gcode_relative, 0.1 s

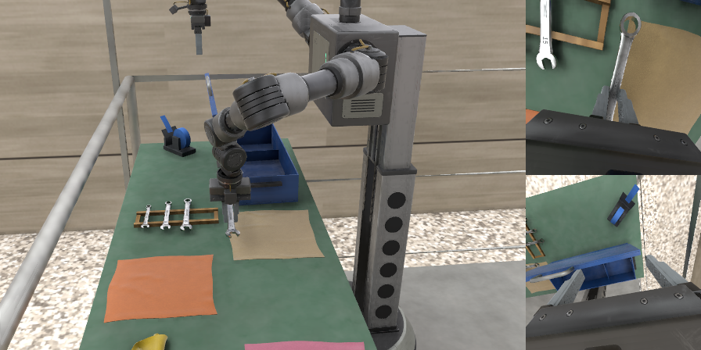R 499 -353 418, 0 0 -100, 0 -100 0, 110. L 433 262 56, 0 -13 -99, -100 3 0, 17. Base. Camera 497 1580 786, -11 -90 -41, -99 12 0

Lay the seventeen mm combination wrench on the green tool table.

T2 G91 G1 X-20.4 Y3.3 Z-0.7 A0.0 B0.0 C0.0 S0.0
